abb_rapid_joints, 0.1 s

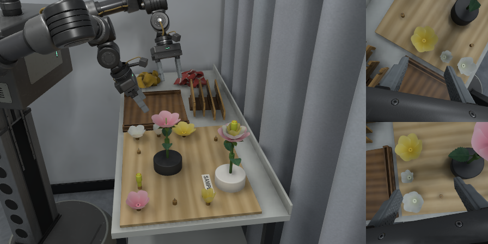R joints 114 8 -107 120 -66 -14 -2, 498 -20 208, 43 19 -88, 41 -91 1, 88. L joints 102 39 -90 111 -69 2 -68, 556 158 236, 27 -36 -89, -80 -60 1, 62. Torso joints 757. Camera 861 -1045 766, -18 84 -51, 98 21 -1
T_ROB_R: MoveAbsJ [113.8,8.2,-106.5,120.4,-66.1,-14.4,-2.4], vmax, fine, tool0;
T_ROB_R: g_MoveTo 88.3;
T_ROB_L: MoveAbsJ [102.1,38.7,-89.8,110.9,-68.5,2.2,-67.8], vmax, fine, tool0;
T_ROB_L: g_MoveTo 61.9;
Set_torso [757.5];

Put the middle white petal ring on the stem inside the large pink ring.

T_ROB_R: MoveAbsJ [108.4,4.7,-107.9,122.2,-64.3,-20.5,-4.6], vmax, fine, tool0;
T_ROB_R: g_MoveTo 85.3;
T_ROB_L: MoveAbsJ [102.1,38.6,-89.8,110.9,-68.5,2.2,-67.9], vmax, fine, tool0;
